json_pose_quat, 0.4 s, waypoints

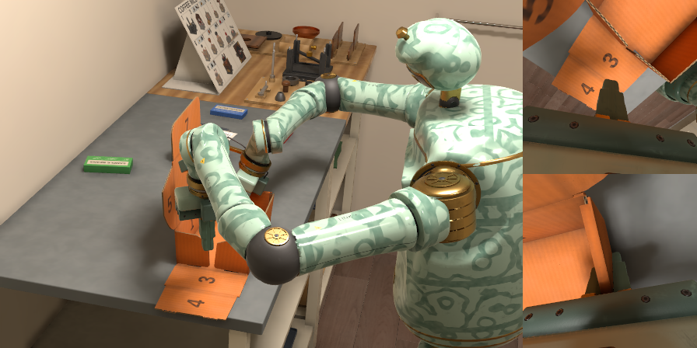R 541 -99 880, 36 0 -93, 1 -100 1, 10. L 516 188 959, -3 -9 -100, -88 -47 7, 0. Base. Camera 147 1577 1781, 17 -89 -42, -97 -22 5
{"right": {"position": [0.541, -0.099, 0.880], "rotation": [0.002, 0.983, 0.004, 0.181], "gripper": 0.010}, "left": {"position": [0.516, 0.188, 0.959], "rotation": [0.046, 0.857, -0.514, 0.010], "gripper": 0.000}, "base": [0.000, 0.000, 0.000]}

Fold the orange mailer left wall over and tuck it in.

{"right": {"position": [0.542, -0.099, 0.874], "rotation": [0.005, 0.982, 0.004, 0.188], "gripper": 0.008}, "left": {"position": [0.517, 0.245, 0.939], "rotation": [0.097, 0.950, -0.296, 0.012]}}
